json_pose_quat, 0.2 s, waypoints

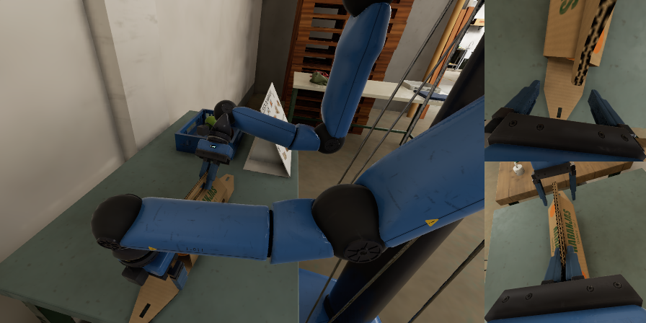R 448 -188 119, 36 59 -72, 86 -52 0, 10. L 565 9 44, -11 -19 -98, -86 52 0, 94. Base. Camera 488 305 521, -24 -81 -54, -97 24 7
{"right": {"position": [0.448, -0.188, 0.119], "rotation": [0.181, -0.809, -0.456, -0.324], "gripper": 0.010}, "left": {"position": [0.565, 0.009, 0.044], "rotation": [0.093, 0.489, -0.866, 0.054], "gripper": 0.094}, "base": [0.000, 0.000, 0.000]}

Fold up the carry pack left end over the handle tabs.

{"right": {"position": [0.448, -0.187, 0.117], "rotation": [0.180, -0.810, -0.458, -0.319], "gripper": 0.000}, "left": {"position": [0.566, 0.010, 0.041], "rotation": [0.090, 0.489, -0.866, 0.051]}}
